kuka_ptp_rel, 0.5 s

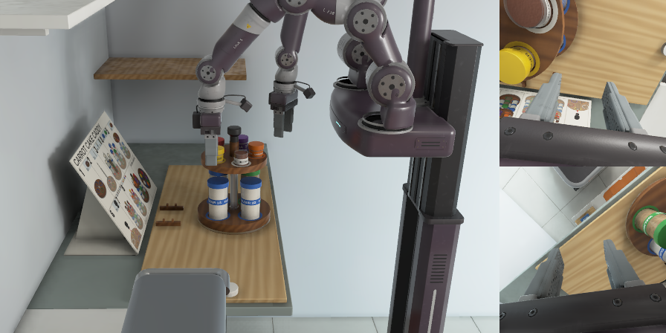R joints -2 -7 55 121 4 11 28, 273 -178 222, 1 1 -100, 49 87 1, 54. L joints -9 26 33 81 0 40 7, 482 124 253, 0 0 -100, 2 100 0, 56. Torso joints 879. Base. Camera 436 1548 798, -3 -93 -37, -100 3 1

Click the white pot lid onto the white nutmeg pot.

L: PTP_REL {A1 16.13, A2 0.69, A3 3.78, A4 2.79, A5 0.02, A6 -7.31, A7 -16.13}
